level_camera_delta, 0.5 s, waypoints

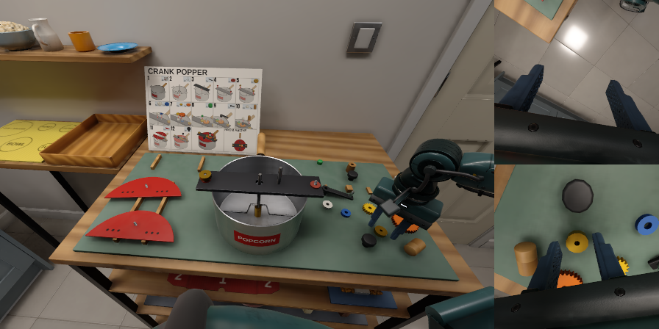R 329 435 275, 0 100 -1, -72 1 69, 39. L -427 281 160, 1 100 0, 31 0 -95, 78. Base. Head -13 41. Camera 1313, 0 65 76, 100 0 0

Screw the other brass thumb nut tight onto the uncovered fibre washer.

R500513500500500500500 L500500500500499499500 B500500500 E501500
